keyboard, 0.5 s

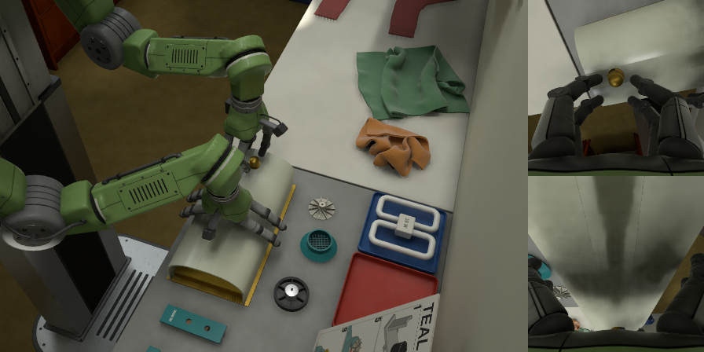R -51 879 600, 7 98 19, -94 0 34, 126, tips 18 -101 127, 18 102 129, -18 102 129, -18 -102 129. L -23 816 732, 0 100 0, -57 0 -82, 38, tips 18 27 146, 18 -27 147, -18 -27 147, -18 27 147. Base. Camera 1704, 1 77 64, 100 -2 0

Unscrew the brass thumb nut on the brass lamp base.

R> a1 f2 L> f1
